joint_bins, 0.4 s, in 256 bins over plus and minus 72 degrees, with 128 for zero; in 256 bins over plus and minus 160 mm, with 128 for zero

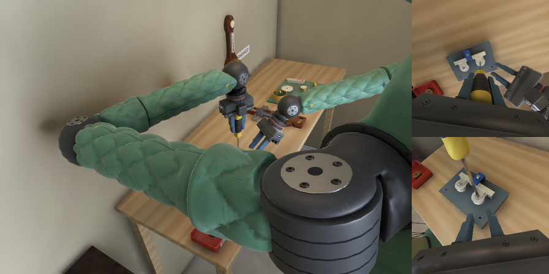R joints 51 57 -80 118 -106 39 -20, 637 -135 71, 19 64 -74, 96 -28 0, 30. L joints 80 23 -92 109 -102 87 77, 657 -72 195, 1 0 -100, -16 -99 0, 29. Torso joints 825. Camera -56 457 848, 69 -38 -61, -55 -83 -10

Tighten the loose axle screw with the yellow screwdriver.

128 128 128 128 128 128 128 69 124 128 132 128 126 131 197 0 128
